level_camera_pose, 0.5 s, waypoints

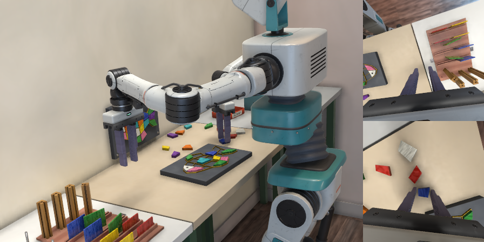R 128 729 2035, 0 100 0, 41 0 -91, 48. L -208 575 1466, 0 100 0, -64 0 -77, 34. Base. Camera 751, -2 30 95, 100 8 0
R532682759500600500541500409048 L448644616500600500436500423034 B500500500

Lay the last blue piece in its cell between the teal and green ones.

R532682759500600500541500409028
